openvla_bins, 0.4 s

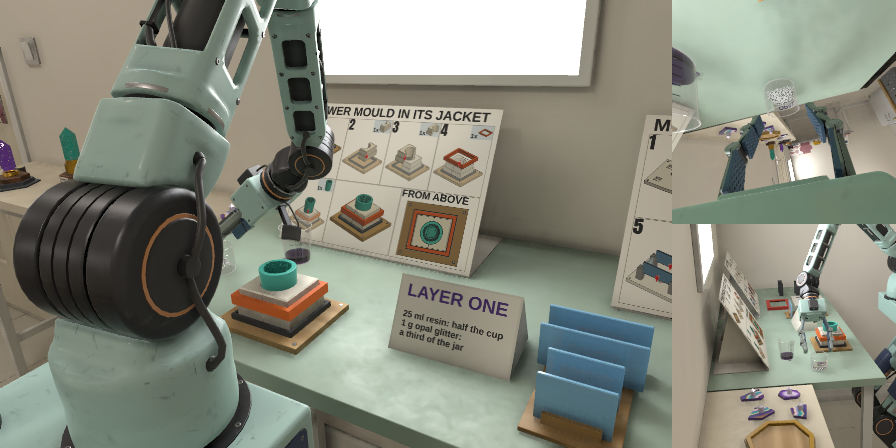R -205 25 968, -60 48 64, -54 34 -77, 75. Base. Camera 1230, -6 -93 -36

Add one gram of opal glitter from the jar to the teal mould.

180 103 80 128 128 128 139 128 128 128
